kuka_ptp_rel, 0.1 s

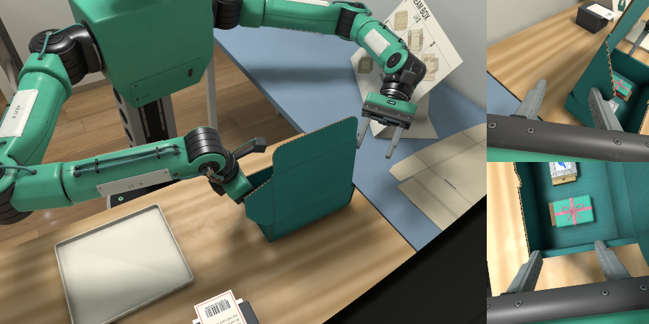R joints 86 36 -83 104 95 -69 -14, 581 -37 887, 7 46 -89, 99 -15 0, 72. L joints 74 57 -66 92 117 -50 -43, 695 231 969, 38 -78 -49, -90 -42 -3, 59. Torso joints 497. Base. Camera 1005 -369 1585, -54 40 -74, 59 81 1

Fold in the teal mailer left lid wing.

L: PTP_REL {A1 -0.22, A2 -2.79, A3 1.10, A4 -3.26, A5 2.66, A6 -4.95, A7 -5.15}
L: GRIP(59.5)
